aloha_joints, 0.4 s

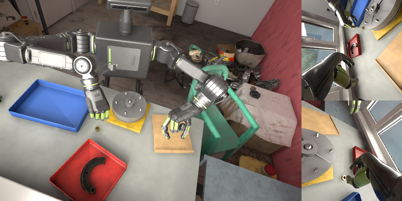R joints 113 42 -93 124 -101 69 -128, 421 -72 95, 3 -5 -100, 84 55 0, 12, tips 15 27 123, 16 65 124, 6 43 73, -10 40 65, -21 39 59. L joints 83 51 -48 93 98 -80 -59, 540 213 173, 54 -1 -84, 2 100 0, 42, tips 15 -18 125, 24 -75 125, 7 -76 125, -10 -40 66, -22 -39 60. Torso joints 229. Base. Camera 853 12 733, -64 16 -76, 4 99 16
[1.445, 0.882, -0.841, 1.627, 1.712, -1.393, -1.037, 0.44, 0.015, -0.018, 0.125, 0.024, -0.075, 0.125, 0.007, -0.076, 0.125, -0.010, -0.040, 0.066, -0.022, -0.039, 0.060, 1.965, 0.742, -1.630, 2.162, -1.755, 1.205, -2.228, 0.12, 0.015, 0.027, 0.123, 0.016, 0.065, 0.124, 0.006, 0.043, 0.073, -0.010, 0.040, 0.065, -0.021, 0.039, 0.059, 0.229, 0.000, 0.000, 0.000]

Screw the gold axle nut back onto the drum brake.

[1.446, 0.883, -0.841, 1.629, 1.712, -1.393, -1.036, 0.44, 0.015, -0.018, 0.125, 0.024, -0.075, 0.125, 0.007, -0.076, 0.125, -0.010, -0.040, 0.066, -0.021, -0.039, 0.060, 1.878, 0.795, -1.709, 2.174, -1.894, 1.154, -2.086, 0.19, 0.015, 0.023, 0.124, 0.015, 0.070, 0.125, 0.006, 0.043, 0.075, -0.010, 0.040, 0.066, -0.021, 0.039, 0.059, 0.229, 0.000, 0.000, 0.000]
